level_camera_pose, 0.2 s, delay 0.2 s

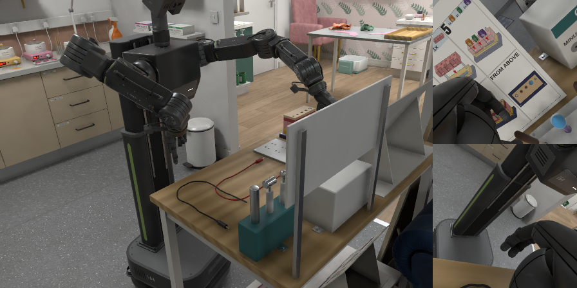R -160 502 991, 0 100 0, -22 0 98, 64, tips 13 1 104, 20 77 105, 6 78 105, -8 34 55, -18 33 50. L 342 501 1141, 0 100 0, -68 0 74, 15, tips 13 -20 104, 13 -59 105, 5 -37 62, -8 -34 56, -18 -33 50. Base. Camera 1495, -3 43 90, 100 6 0
R460625498500600500478500598064t500500500i500500500m500500500r500500500l500500500 L585625535500600500432500574015t500500500i500500500m500500500r500500500l500500500 B500500500

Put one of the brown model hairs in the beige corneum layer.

Rl501500500 L586634535500600500432500574009t500495500i500505500r500500499l501500500
